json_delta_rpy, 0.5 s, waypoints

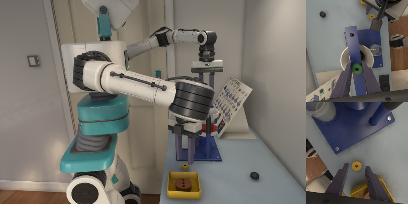R 350 -129 47, 0 0 -100, 64 -77 0, 44. L 485 18 253, 0 0 -100, -98 20 0, 28. Base. Camera 186 -839 495, 6 96 -27, 99 -8 -6

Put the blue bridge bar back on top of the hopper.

{"right": {"position": {"x": 0.0, "y": 0.0, "z": 0.1}, "rotation": {"roll": 0.0, "pitch": 0.0, "yaw": -0.1}}, "left": {"position": {"x": -0.5, "y": -0.9, "z": -7.7}, "rotation": {"roll": 0.2, "pitch": -0.2, "yaw": -0.4}, "grip": 0.00}, "base": {"forward": -0.6, "left": 0.1, "turn_left": 0.0}}
